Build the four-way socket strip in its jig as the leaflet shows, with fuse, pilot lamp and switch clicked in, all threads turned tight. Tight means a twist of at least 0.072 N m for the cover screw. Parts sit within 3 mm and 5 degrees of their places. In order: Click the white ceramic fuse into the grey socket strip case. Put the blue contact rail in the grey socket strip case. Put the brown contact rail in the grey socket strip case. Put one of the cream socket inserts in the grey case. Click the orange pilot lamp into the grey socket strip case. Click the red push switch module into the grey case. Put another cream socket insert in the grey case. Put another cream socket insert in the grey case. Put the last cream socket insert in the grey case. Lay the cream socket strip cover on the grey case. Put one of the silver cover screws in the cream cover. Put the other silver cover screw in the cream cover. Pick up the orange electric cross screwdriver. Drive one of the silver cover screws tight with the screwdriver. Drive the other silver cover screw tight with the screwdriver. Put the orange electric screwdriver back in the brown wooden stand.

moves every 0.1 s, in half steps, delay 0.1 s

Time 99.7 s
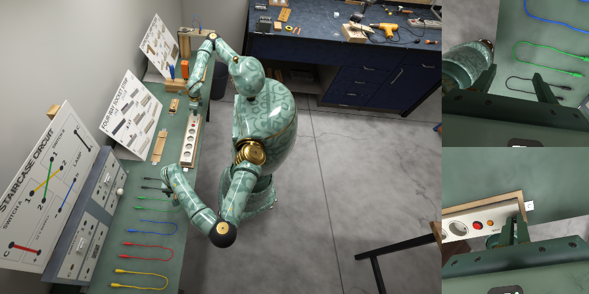C556 R478752480499600500510500600008e502672544 L465746348500600500400500509072e512685292

hold
hold
hold
R502504501
R502500501
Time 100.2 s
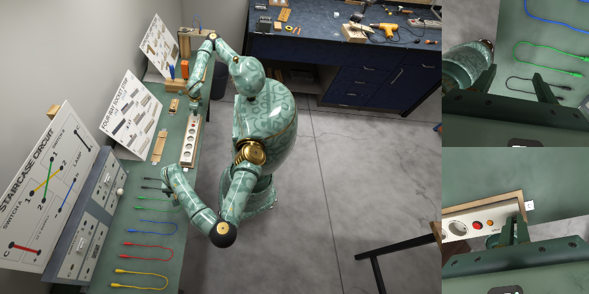C556 R478752480500600500510500600008e502672544 L465746348500600500400500509072e512685292

R502498501
R499500502
R500504500
R500508500
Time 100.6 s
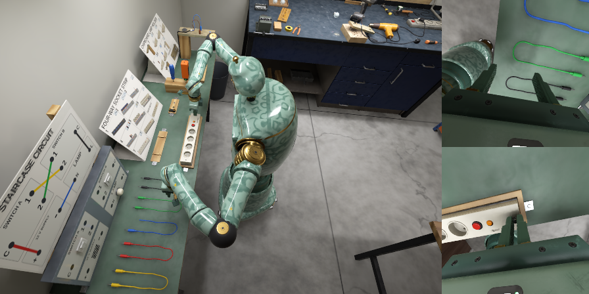C556 R478752480500600500510500600008e502672544 L465746348500600500400500509072e512685292

hold
hold
R502502501
R500498500
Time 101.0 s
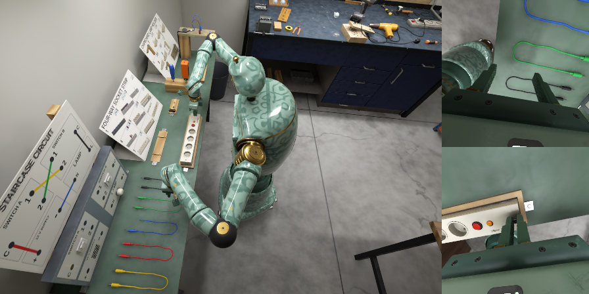C556 R478752480500600500510500600008e502672543 L465746348500600500400500509072e512685292

hold
R498498499
hold
R500500500
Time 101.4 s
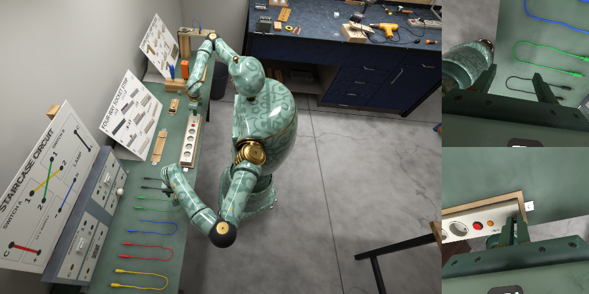C556 R478752480500600500510500600008e502672543 L465746348500600500400500509072e512685292

R500504500
R500508500
hold
hold
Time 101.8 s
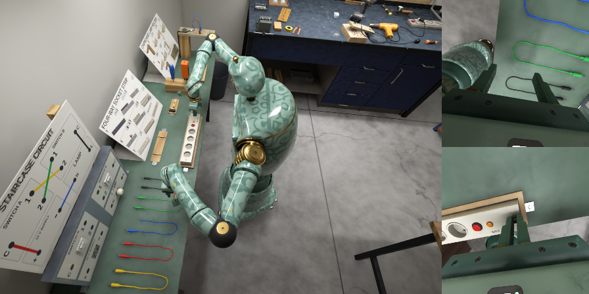C556 R478753480500600500510500600008e502673543 L465746348500600500400500509072e512685292

hold
R502502501
R503504500
R503502500
hold
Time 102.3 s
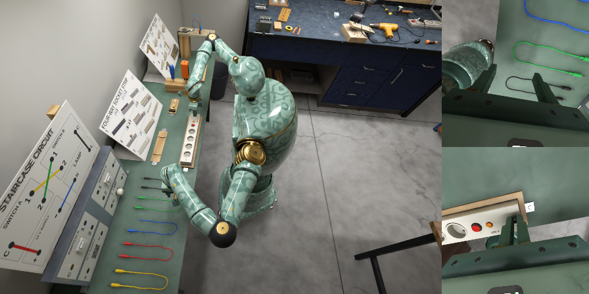C556 R478753480500600500510500600008e502673543 L465746348500600500400500509072e512685292

hold
R502500501500500500510
R502500501500500500507
hold
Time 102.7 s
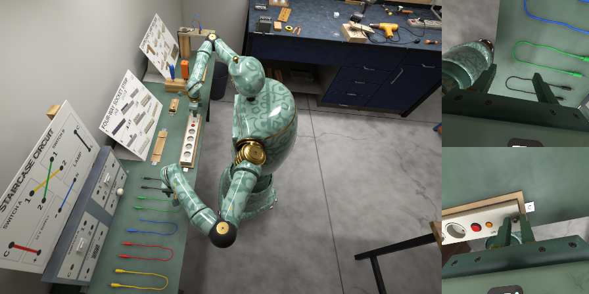C556 R478753480500600500510500600018e502673543 L465746348500600500400500509072e512685292

hold
R500494500
R500482500e502484497
R501478498
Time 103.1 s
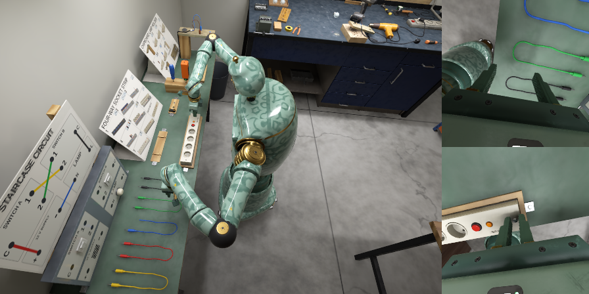C556 R478752480500600500510500600015e502673543 L465746348500600500400500509072e512685292

R503488500
hold
hold
hold
R482490517
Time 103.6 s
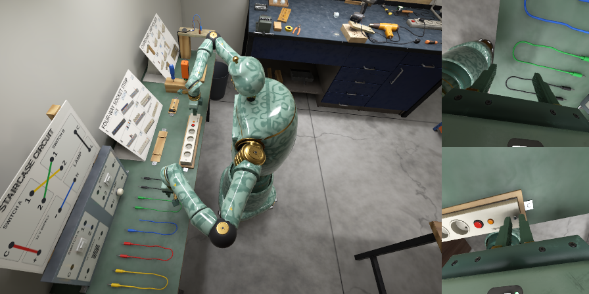C556 R478750480500600500510500600015e503671543 L465746348500600500400500509072e512685292

R461482536500500500504
R442490554
R427504568
R421514573
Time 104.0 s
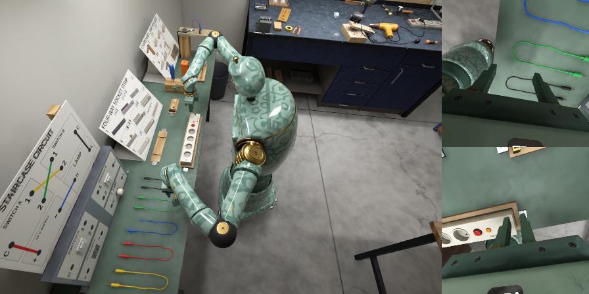C556 R470748488500600500510500600019e506670546 L465746348500600500400500509072e512685292

R418518574502500501503
R421518573
R426520570
R441518553
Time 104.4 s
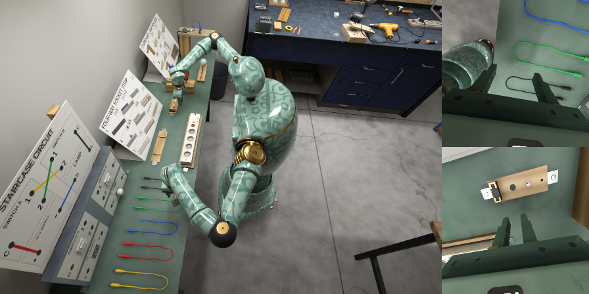C556 R452752504501600500510500600022e505674546 L465746348500600500400500509072e512685292

R457514538
R478506519
hold
hold
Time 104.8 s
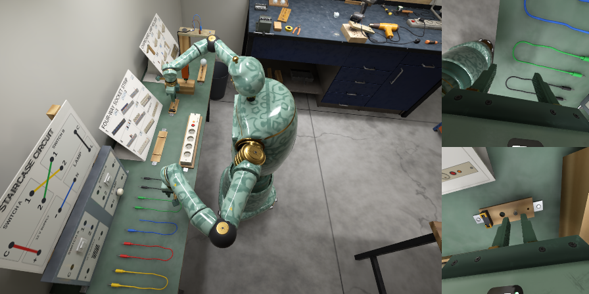C556 R442755513500600500510500600022e502676544 L465746348500600500400500509072e512685292

R500518500
R499536502e494510495
R500534500
R501522498
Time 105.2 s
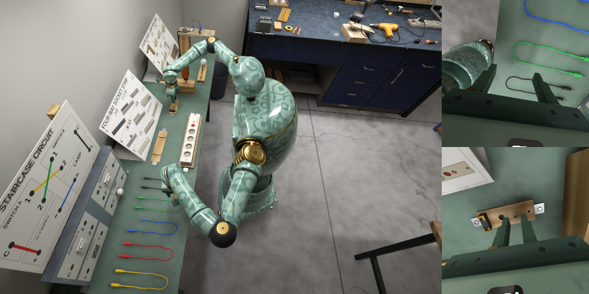C556 R442759513500600500510500600022e501677544 L465746348500600500400500509072e512685293

R503512500
R500502500
hold
R500498500500498500478
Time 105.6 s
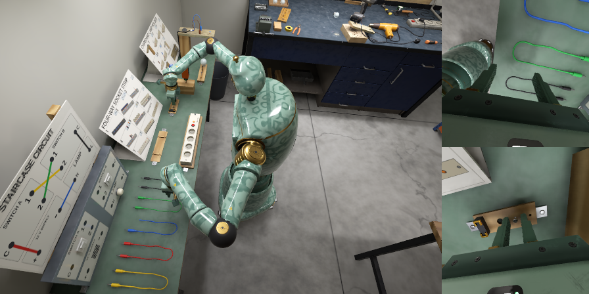C556 R442762513500600500510500600022e501679543 L465746348500600500400500509072e512684293

hold
hold
hold
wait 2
R501486498
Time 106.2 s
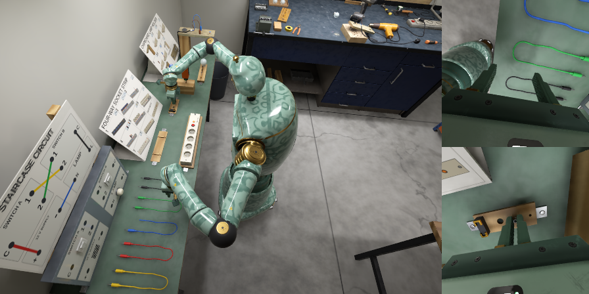C556 R442762513500600500509500600008e501679543 L465746348500600500400500509072e512684293

R502474497
R507466478
R513462452
R520464423
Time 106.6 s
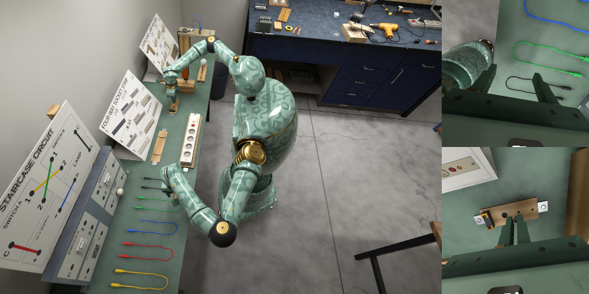C556 R443756509500600500509500600008e501676543 L465746348500600500400500509072e512684293

R527470400
R528474389
R529478387
R529484387
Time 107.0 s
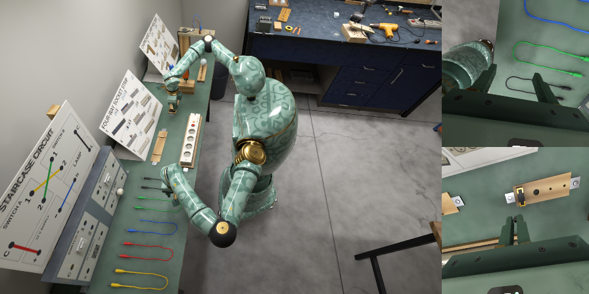C556 R448750487500600501509499600008e496672537 L465746348500600500400500509072e512684293

R529486387e458486439
R529486387
R529488387
R529490387
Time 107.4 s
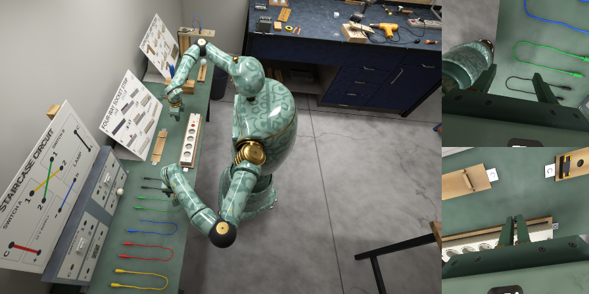C556 R455747462500600501509499600008e487669524 L465746348500600500400500509072e512685292

R530492385
R530494385497502500500
R529494387
R529496387
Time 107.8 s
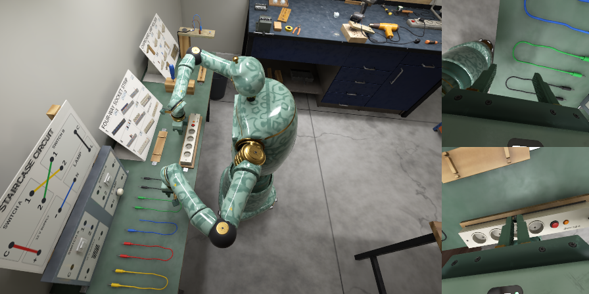C556 R461745436500600501510499599008e479669505 L465746348500600500400500509072e512685292

R529498387
R528502389
R526508395
R522512417
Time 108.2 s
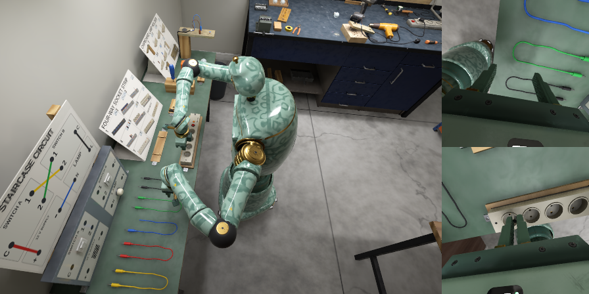C556 R467746411500600501510499599008e476671483 L465746348500600500400500509072e512685292

R516514442
R507510470
hold
hold
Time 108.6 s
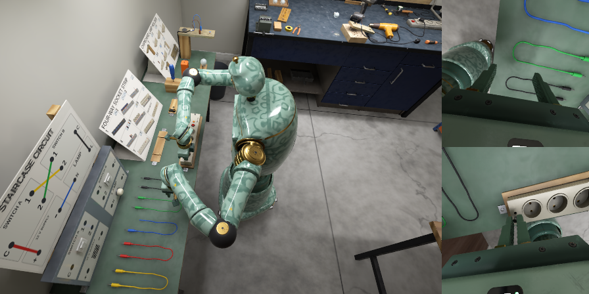C556 R470748401500600500510500599008e477674469 L465746348500600500400500509072e512685292

hold
R496502502
R493506502501500498500
hold
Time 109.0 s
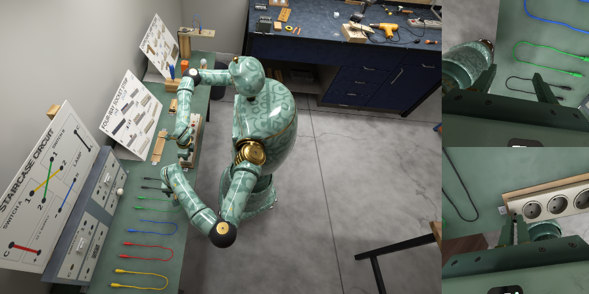C556 R469748401500600500510500599008e477675470 L465746348500600500400500509072e512685292

R500502500
R502506501
R502510501
R500508500
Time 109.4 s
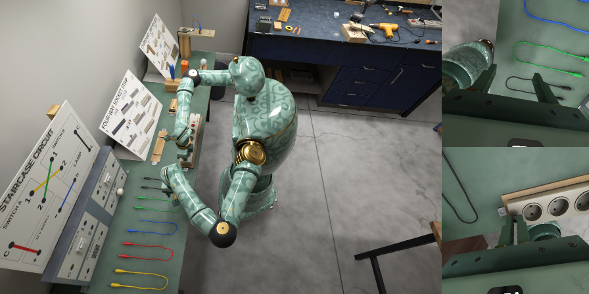C556 R469750401501600501510499599008e477676469 L465746348500600500400500509072e512685292

hold
R502506501
R502508501
R502510501
